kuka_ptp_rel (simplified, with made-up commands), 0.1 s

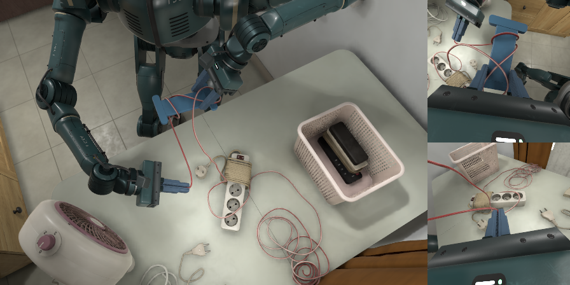R joints 66 10 -64 61 -68 61 -63, 547 111 128, -9 88 -47, 100 9 -1, 2. L joints -22 116 42 137 -58 47 -5, 342 143 264, 27 -54 -80, -89 -45 0, 46. Torso joints 286. Camera 746 217 911, -40 -4 -92, -8 100 -1

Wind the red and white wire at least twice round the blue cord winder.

R: PTP_REL {A1 0.01, A2 -0.04, A3 0.01, A4 -0.09, A5 0.01, A6 0.03, A7 -0.05}
R: GRIP(0.4)
L: GRIP(36.4)
